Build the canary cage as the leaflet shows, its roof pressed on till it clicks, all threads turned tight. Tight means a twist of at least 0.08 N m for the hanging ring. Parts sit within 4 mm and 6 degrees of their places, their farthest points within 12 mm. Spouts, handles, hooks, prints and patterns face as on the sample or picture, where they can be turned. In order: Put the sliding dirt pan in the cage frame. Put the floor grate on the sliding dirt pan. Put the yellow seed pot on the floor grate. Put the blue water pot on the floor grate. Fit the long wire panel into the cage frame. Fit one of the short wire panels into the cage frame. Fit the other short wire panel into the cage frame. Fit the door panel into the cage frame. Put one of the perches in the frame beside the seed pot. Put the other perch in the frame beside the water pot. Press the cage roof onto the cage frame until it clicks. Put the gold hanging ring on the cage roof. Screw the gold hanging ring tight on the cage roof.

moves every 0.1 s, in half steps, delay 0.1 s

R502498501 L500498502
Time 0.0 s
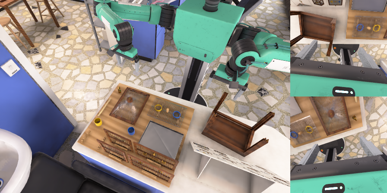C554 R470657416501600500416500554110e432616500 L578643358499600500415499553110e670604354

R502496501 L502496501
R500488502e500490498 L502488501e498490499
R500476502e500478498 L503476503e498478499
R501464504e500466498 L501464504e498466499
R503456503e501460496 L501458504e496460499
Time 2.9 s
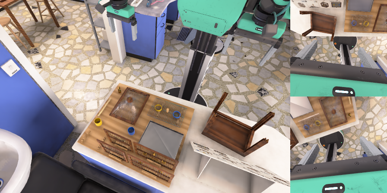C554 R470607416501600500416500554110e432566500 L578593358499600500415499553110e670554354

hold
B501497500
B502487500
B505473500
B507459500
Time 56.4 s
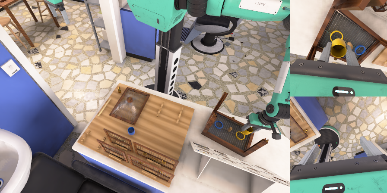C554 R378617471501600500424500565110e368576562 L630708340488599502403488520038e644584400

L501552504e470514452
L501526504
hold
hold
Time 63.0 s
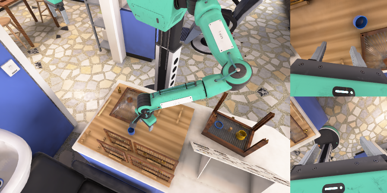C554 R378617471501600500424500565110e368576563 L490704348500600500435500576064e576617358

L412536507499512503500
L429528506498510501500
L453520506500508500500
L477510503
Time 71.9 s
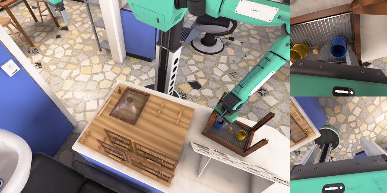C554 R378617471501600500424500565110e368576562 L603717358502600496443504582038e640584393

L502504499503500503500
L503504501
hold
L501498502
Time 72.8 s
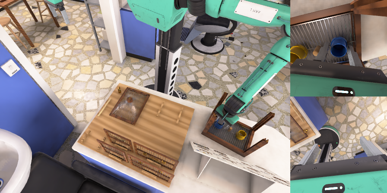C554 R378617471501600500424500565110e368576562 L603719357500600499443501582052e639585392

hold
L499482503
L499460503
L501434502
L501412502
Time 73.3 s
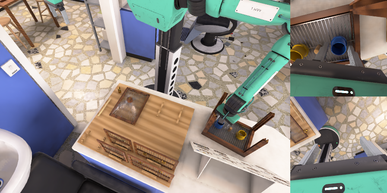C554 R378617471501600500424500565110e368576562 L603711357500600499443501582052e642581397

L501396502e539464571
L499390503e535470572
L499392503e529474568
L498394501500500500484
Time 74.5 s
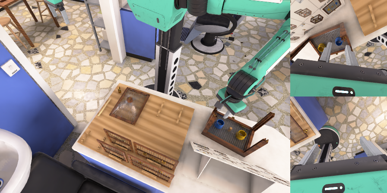C554 R378617470501600500424500565110e368576562 L580666343505600500463501593036e643580397

L411488449500526494500
L410488447500526494500
L411490445500526496500
L409490444502526495500
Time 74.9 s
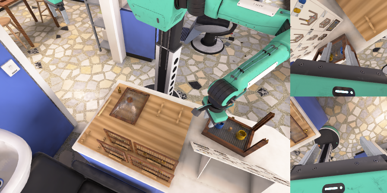C554 R378617471501600500424500565110e368576562 L561664331509600500482502598036e629588380

L411492445502526495500
L410492446500526496500e409526433
L412502447498524494500
L412512447498524494500
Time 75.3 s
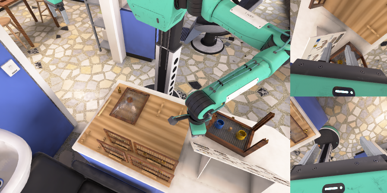C554 R378617471501600500424500565110e368576562 L541663318513599499502501600036e610594366

L413524449498526494500
L415530448498526494500
L417534447498524494500
L417534447499524496500e392522472
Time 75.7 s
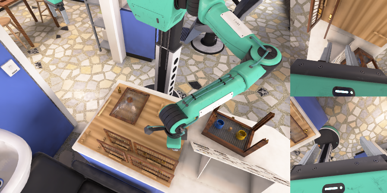C554 R378617471501600500424500565110e368576563 L522668306517598496520500598036e588601357

L419532448497524497500e392514476
L423530451497522497500
L440526463497518497500
L460520475497512497500
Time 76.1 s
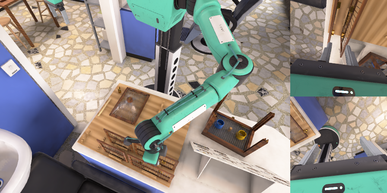C554 R378617471501600500424500565110e368576563 L505675295519598493536500593036e567604353

L484514487497506499500
hold
hold
L503498501
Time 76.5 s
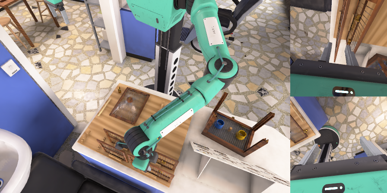C554 R378617471501600500424500565110e368576563 L501678292520598491540501592036e563605353

L501500502
L501512502
L501530502
L503544501501502502500
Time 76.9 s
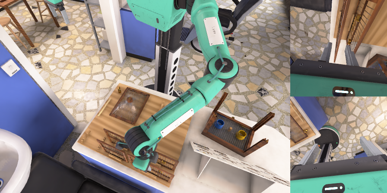C554 R378617471501600500424500565110e368576563 L501680292519598491540501592036e562606354

L503548501
L503540501
L501528504
L503514501
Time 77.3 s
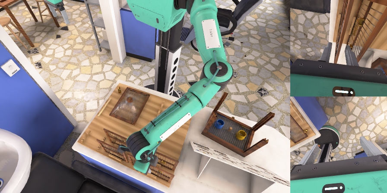C554 R378617471501600500424500565110e368576563 L501690292519598491541501591036e561611355

hold
hold
L501498504498500501464
hold
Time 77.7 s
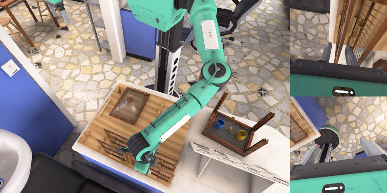C554 R378617471501600500424500565110e368576563 L501691292519598491541501591036e561611355

hold
hold
hold
hold
L501476502
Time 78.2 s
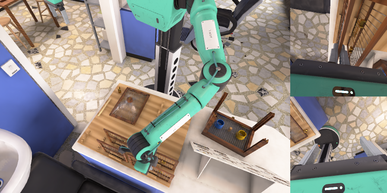C554 R378617471501600500424500565110e368576563 L501691292519598490541501591005e561611355

L501454502
L503438501
L501428502e505464491
L503412501
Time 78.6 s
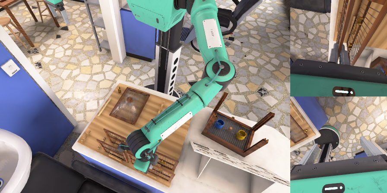C554 R378617471501600500424500565110e368576563 L501682292518598490541502591005e564606353

L503396501
L501392502
L501390504
L509390505
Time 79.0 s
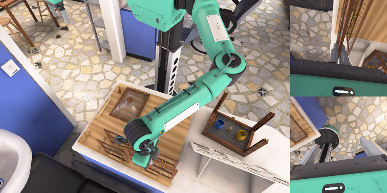C554 R378617471501600500424500565110e368576563 L501660292518598490541502591005e567597352

L518394508e511454496
L537402513
L558412522500502500500
L576426528502504499500
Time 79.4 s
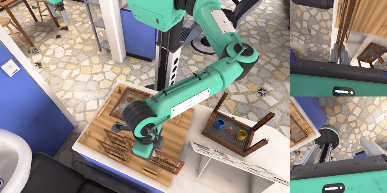C554 R378617471501600500424501565110e368576563 L507638294518598490541502591005e576588353

L586438533502504499500
L593452534500504500500
L596464535500504500500
L599478538502504499500
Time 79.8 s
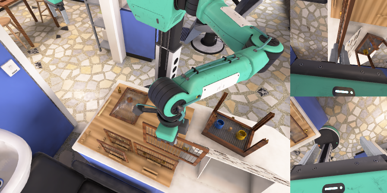C554 R378617471501600500424500565110e368576563 L525626301518598489544502590005e595585358

L602488539502506499500e587494541
L604496539e588494547
L602498539500504500500
L602502539500504500500
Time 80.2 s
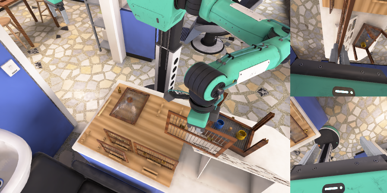C554 R378617471501600500424500565110e368575563 L549625310518598489548501588005e615585369

L602500539500506500500
L602504539
L599508538502504499500
L599510538502504499500
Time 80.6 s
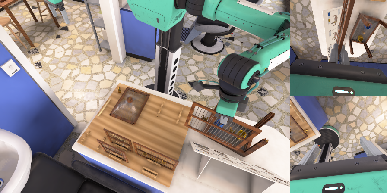C554 R378617471501600500424500565110e368575562 L569626317517598488550501586005e632585384

L600512540500504500500
L602512539500506500500e559502578
L600512540e553508578
L592512537500504500500e543504576
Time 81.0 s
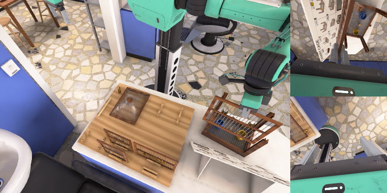C554 R378617471501600500424500565110e368576562 L590629325517598488554501584005e645585402

L583514531500504500500
L556520523
L529526514
L511520506
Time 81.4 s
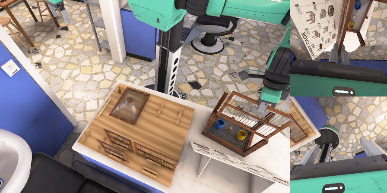C554 R378617471501600500424500565110e368576562 L606633330516598488555501583005e651584413

hold
hold
hold
hold
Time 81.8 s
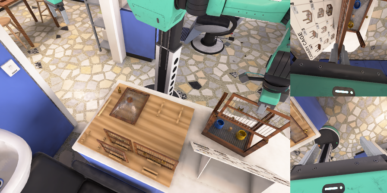C554 R378617471501600500424500565110e368576562 L606635330517598488555501583005e651584413

hold
L500496504
hold
hold
hold
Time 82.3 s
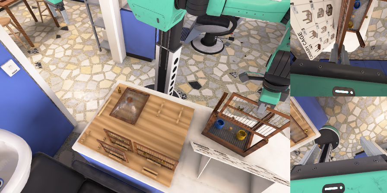C554 R378617471501600500424500565110e368576562 L606635331517598488555501583005e651584413

L500500504
L498504505
L498506505
L500508504
L501508504
